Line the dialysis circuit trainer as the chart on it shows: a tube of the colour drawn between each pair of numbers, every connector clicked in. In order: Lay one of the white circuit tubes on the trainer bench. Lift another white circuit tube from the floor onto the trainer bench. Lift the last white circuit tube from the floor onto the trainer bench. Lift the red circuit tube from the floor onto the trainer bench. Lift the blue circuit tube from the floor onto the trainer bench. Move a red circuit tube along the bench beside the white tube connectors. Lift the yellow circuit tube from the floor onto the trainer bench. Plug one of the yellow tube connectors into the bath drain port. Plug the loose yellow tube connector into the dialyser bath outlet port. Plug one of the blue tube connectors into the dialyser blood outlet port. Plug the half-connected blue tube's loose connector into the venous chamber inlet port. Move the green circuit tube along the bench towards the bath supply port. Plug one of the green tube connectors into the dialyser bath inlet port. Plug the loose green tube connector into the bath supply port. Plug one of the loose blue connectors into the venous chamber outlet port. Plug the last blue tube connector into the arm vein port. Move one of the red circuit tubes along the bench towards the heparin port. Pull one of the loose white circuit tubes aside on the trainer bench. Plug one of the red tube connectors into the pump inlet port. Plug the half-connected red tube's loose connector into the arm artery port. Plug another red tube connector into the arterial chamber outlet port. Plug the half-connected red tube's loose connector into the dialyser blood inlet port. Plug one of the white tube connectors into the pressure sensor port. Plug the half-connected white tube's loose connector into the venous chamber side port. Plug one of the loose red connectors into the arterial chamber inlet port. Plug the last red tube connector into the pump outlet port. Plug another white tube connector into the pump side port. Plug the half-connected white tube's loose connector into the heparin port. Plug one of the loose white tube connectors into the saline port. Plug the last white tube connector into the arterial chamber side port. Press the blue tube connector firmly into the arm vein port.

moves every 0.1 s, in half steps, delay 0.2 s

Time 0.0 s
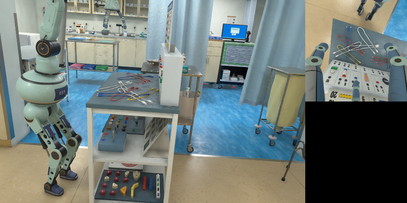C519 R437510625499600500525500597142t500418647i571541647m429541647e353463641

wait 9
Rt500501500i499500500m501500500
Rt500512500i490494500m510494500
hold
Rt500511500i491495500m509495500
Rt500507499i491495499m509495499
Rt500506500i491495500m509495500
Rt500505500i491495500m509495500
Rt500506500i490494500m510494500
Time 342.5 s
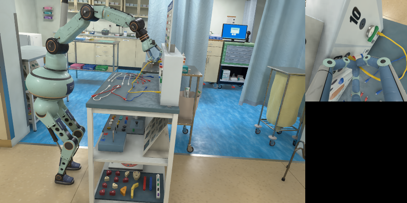C519 R512558614556583495418556507002t500495630i510502633m490505635e398492652

R516502502500500483500
R518500498499500484500
R518500498496500488500
R516502499499500492500i483493488
R514502500499500494500t500505496m516490487
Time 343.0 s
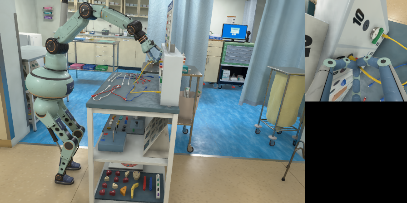C519 R514558614565575494425566506002t500496630i510503634m491506634e396490652

R513502499
R507502500
R503502500
R500502500
R497502500
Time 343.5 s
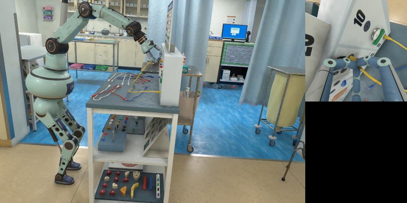C519 R514558614567574494426567506002t500495630i510502634m491506634e395489653

hold
Rt500504497i486496490m513492489
Ri486497491m513493490
hold
hold
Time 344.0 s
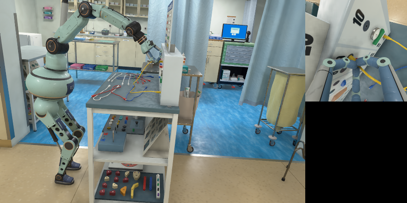C519 R513558614567574494426567506002t500494631i510501634m491505635e395488653

hold
hold
R500500500t500503498i488496492m512494491
Rt500498500i494500495m506497494
R503500500t500491502i502505498m497502497
Rt500488503i506507499m493504498
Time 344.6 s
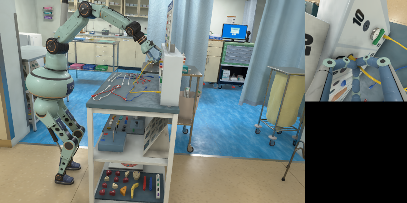C519 R513558614567574494426567506002t500494631i510501634m491505634e395488653

Rt500489502i507508499m493505499
R500500500t500493501i505505500
hold
Rt500496501
Rt500496501
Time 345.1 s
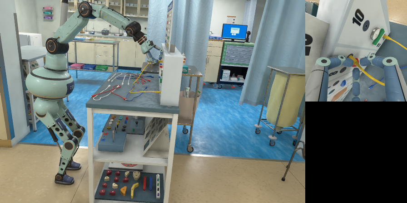C519 R513558614567574494426568506020t500484631i516510632m484510632e395488653

Rt500495502
R500498500m501500500
R497498500t500495503
R493498500t500495503
R490496500
R484492501t500499500
R477486501t500503499
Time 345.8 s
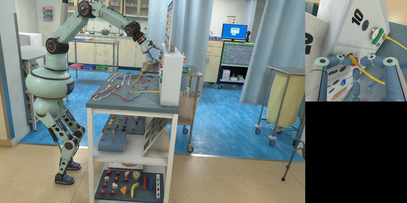C519 R512558614567574494427568506023t500479634i516510632m484510632e394487653

R469480502
R458478507499498502500
R448482515495490504500
R445498525484472506500
R455514532476456510500
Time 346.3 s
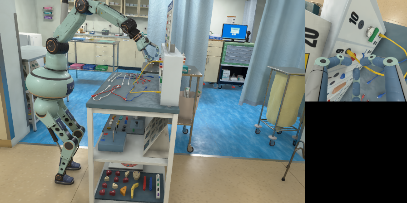C519 R504553615567574494426567504022t500481633i516510632m484510632e386479656

R470526532473450510500
R482534532473448508500
R489534529473448508500
R491534526474448506500
R495532524475448504500
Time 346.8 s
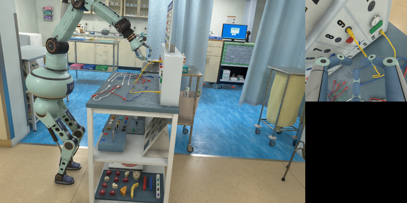C519 R494559624563578504430558459022t500481633i516510632m484510632e383477657

R498532523476446503500
R499532522476446503500
R499530522477446501500
R499530522478446499500
R501530520480446498500
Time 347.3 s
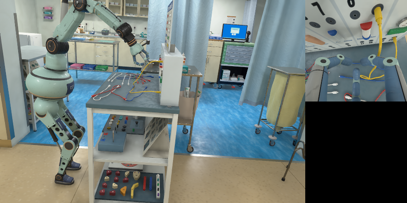C519 R493567630556582514460542418022t500481633i516510632m484510632e387480656

R502530518480446498500
R502532518479444495500
R502530518480444493500
R502530518483444493500
R502530518483446493500
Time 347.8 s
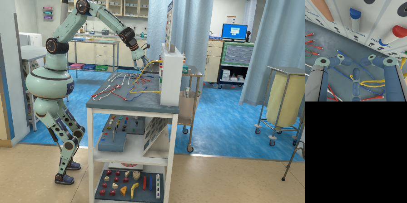C519 R493575635549584524503526403022t500481633i516510632m484510632e391484654

R503530517483444490500
R503532517485444490500
R503532520486444488500
R503532520488446486500
R503534520488444486500
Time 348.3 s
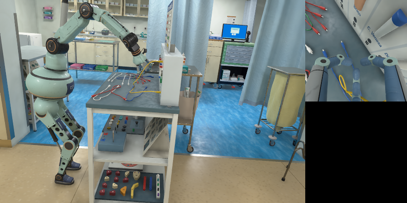C519 R493584641539585535558507419022t500481633i516510632m484510632e398492652

R505534521489444485500
R505536521490444483500
R505538521490446483500
R504542522493446483500
R505544523494448481500
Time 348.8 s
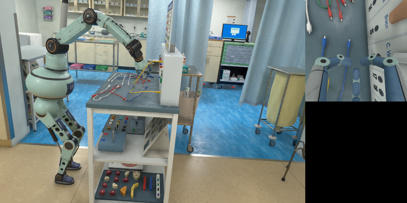C519 R494593647530584545591489459022t500481633i516510632m484510632e405501650

R507544522496454482500
R505540521496460485500
R503538517496470488500
R502536514497484493500
R502528511500494497500
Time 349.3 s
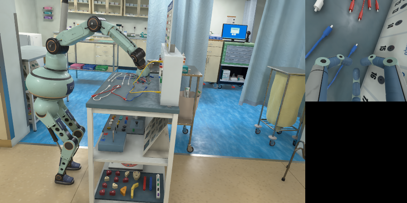C519 R495604653523582552597474498022t500481633i516510632m484510632e410510649

hold
hold
hold
hold
R501502508
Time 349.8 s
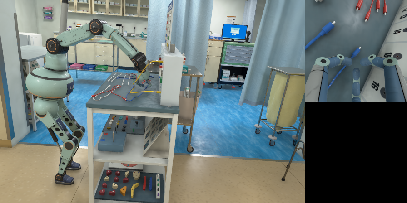C519 R495609655521582553596471506022t500481633i516510632m484510632e412514649

R500504517
R501512523
R501518523
R501524516
R501524506
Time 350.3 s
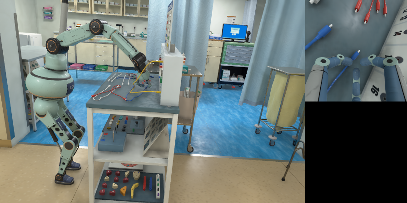C519 R495612659521582553596471506022t500481633i516510632m484510632e412514651

R500520500
R500514500
hold
hold
hold
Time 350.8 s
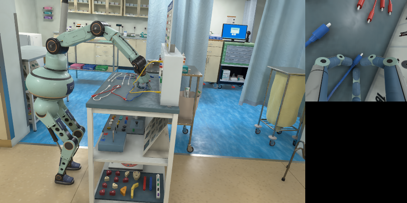C519 R495616660521582553596471506021t500482633i516510632m484510632e413516651

R500504500t500505500i496498500m504497500
hold
Ri496498500m504497500
R500502500t500504500i496497500m504497500
Rt500504500i496497500m504497500
Rt500504500i499499500m504498500
Rt500502499i497498499m503498498
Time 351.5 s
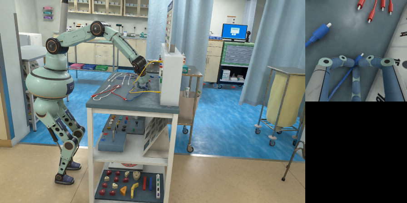C519 R495616660521582553596471506010t500487633i512507632m489506633e413517651

Rt500504497i495497497m506497496
R500502500i494497497
hold
Rt500504497i495497497m506496495
R498504499
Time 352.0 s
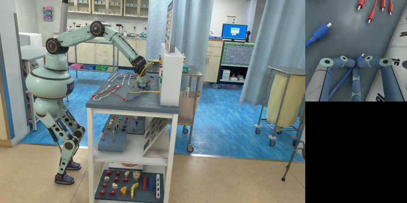C519 R495616660521582553596471506007t500489633i510506632m490506633e413516651

Rt500505496i495497497m507495494
hold
R501500498t500506496i494496497m508494493
R501492498
R501480498t500507496i496497498m509493493
